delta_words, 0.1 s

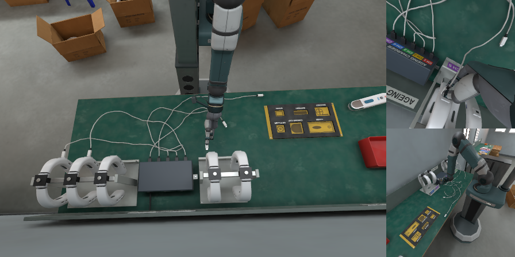R 35 816 222, -18 6 -98, 13 99 4, 0, tips 16 35 124, 16 55 126, 7 45 63. Base. Camera 989, -3 94 33, 100 3 0

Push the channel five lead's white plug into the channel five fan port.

R right 1 away 2 tipaway 0t500510497i502490496m500500500 B500500500
